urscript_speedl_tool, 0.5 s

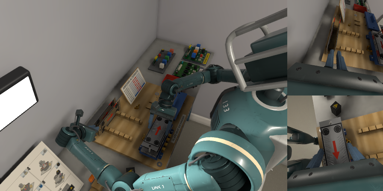R 87 826 602, -20 87 -44, -91 0 42, 76. L -209 823 599, 32 66 68, 91 0 -42, 10. Base. Camera 946, 2 71 71, 100 -2 0

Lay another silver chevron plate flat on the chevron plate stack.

speedl(in_tool([-0.013, 0.002, 0.023, 0.01, 0.02, -0.02]), a=5) # right
rq_move(101) # right
speedl(in_tool([0.001, -0.001, 0.063, 0.00, 0.00, 0.00]), a=5) # left
rq_move(232) # left
set_base([0.000, 0.000, 0.000])
